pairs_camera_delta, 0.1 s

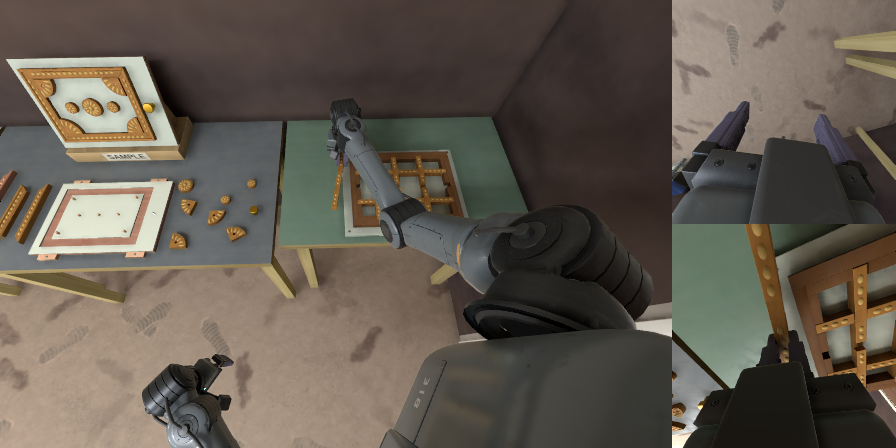R 20 -218 932, -1 43 90, 99 13 -5, 16. L -320 409 702, 0 44 90, 54 -76 37, 94. Base. Head -58 64. Camera 1637, 0 -44 -90

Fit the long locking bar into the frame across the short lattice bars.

R: position x=+28 y=+7 z=-6 rotation rx=+0.0 ry=+3.8 rz=+8.8 grip=-16 | L: position x=+1 y=+1 z=+0 | base forward=+0 left=+0 turn_left=+0.0
